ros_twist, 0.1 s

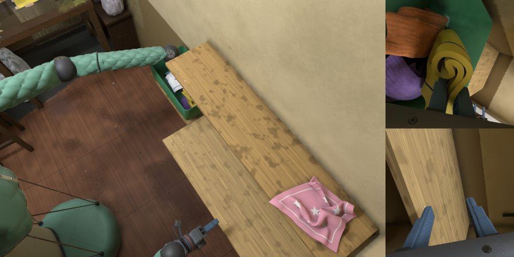R 728 -470 865, 95 4 -31, 31 1 95, 50. L 1022 119 892, 14 -78 -62, 11 -61 79, 10. Base. Camera 595 -554 2079, 23 37 -90, 84 -55 -2

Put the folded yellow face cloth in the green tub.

right_twist: {linear: {x: 0.000, y: 0.000, z: 0.000}, angular: {x: 0.00, y: 0.00, z: 0.00}}
right_gripper: {position: 0.050}
left_twist: {linear: {x: -0.012, y: 0.059, z: -0.037}, angular: {x: 0.16, y: -0.02, z: 0.00}}
left_gripper: {position: 0.005}
cmd_vel: {linear: {x: 0.000, y: 0.000}, angular: {z: 0.00}}
